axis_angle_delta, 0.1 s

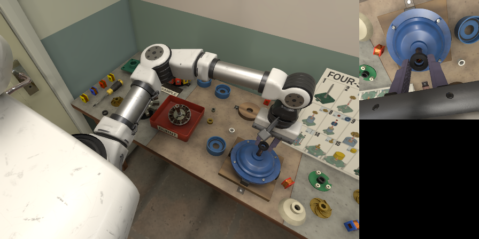R 626 -310 960, -1 1 -100, 2 100 1, 30. Base. Camera 199 -266 1499, 54 34 -77, 53 -85 -1

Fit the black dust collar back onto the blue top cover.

position: 0.1 0.1 -0.9; rotation: -0.91 -0.04 0.41 0.1; gripper: 0.0
base: 0.0 0.0 0.0
